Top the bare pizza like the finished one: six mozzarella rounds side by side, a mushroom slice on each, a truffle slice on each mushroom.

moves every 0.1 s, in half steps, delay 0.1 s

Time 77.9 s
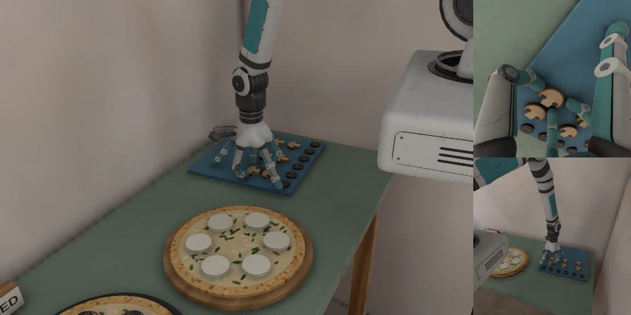C528 R502642492500600500564500577048t500468633i609465633m519526633r481526632l391465633e531487460

Ri505498495
Ri506498494r500500501
Ri504498496l494498494
Rt500501501i502499498m499499501r501499501l496499496
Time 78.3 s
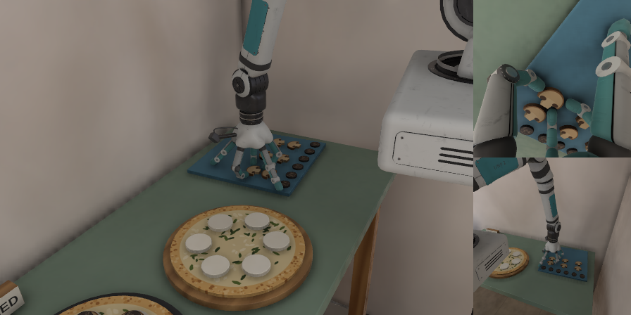C528 R502643492500600500564500577047t500468632i612464630m519525632r481526632l390464631e531487460

Rt500504501m497496501r503496501l497499497
Rt500508500m495494500r505493500
Rt500509500m494492500r506492500
Rt500506500m497496500r503496500
Rt500504500m497496500r503496500
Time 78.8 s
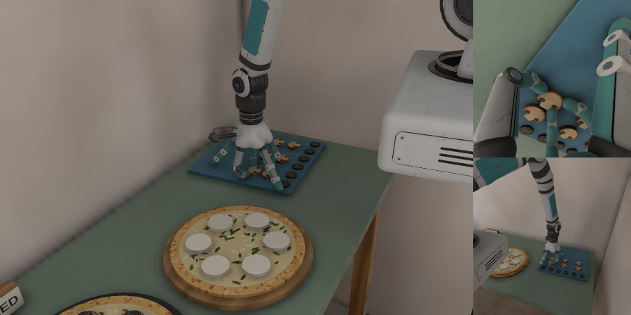C528 R502642492500600500564500577034t500475632i611464630m515520632r485520632l390464632e531487460

Rt500499500m497496500r503496500
Rt500500499i501500499m499499499r501499499l498499498
Rt500501499i500501500m499499499r501499499l499499499
hold
Ri500500499l499500499
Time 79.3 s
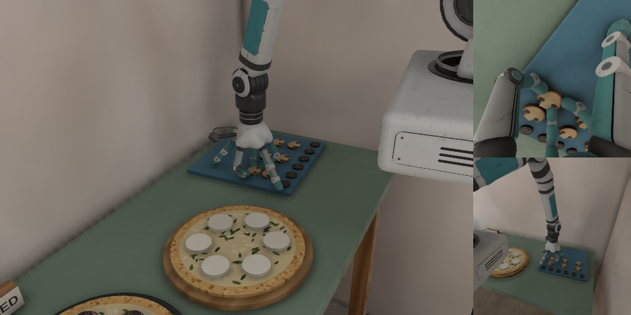C528 R502642492500600500564500577032t500475633i610465632m514519633r486519632l390464632e531487460

Ri501499499
hold
hold
R501500498
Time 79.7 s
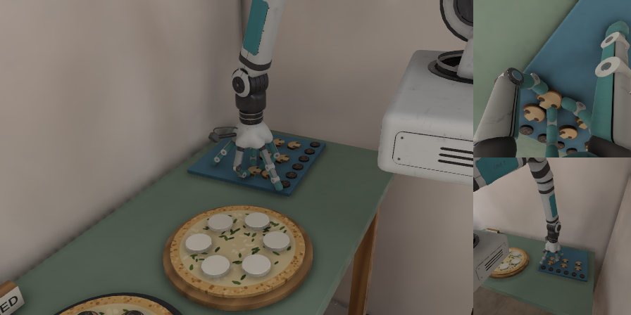C528 R502642492500600500564500577032t500475633i610464632m514519633r486519632l391465633e531487460

R501498498
Rl499499499
R503498497
R504496499
R502496499l499500499
R502496499t500502499
